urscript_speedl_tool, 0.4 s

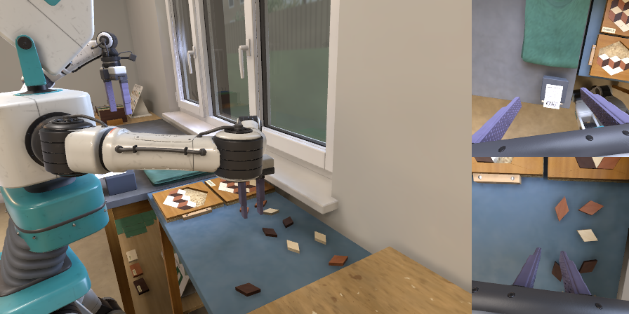R 20 454 804, -1 100 0, 94 1 35, 40. L -472 189 1204, 0 100 0, 69 0 -72, 128. Base. Camera 505, -2 33 94, 100 6 0

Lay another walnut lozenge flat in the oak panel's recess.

speedl(in_tool([-0.126, 0.063, 0.036, -0.01, 0.00, 0.28]), a=5) # right
rq_move(176) # right
speedl(in_tool([0.000, 0.000, 0.000, 0.00, 0.00, 0.00]), a=5) # left
rq_move(0) # left
set_base([0.000, 0.000, 0.000])
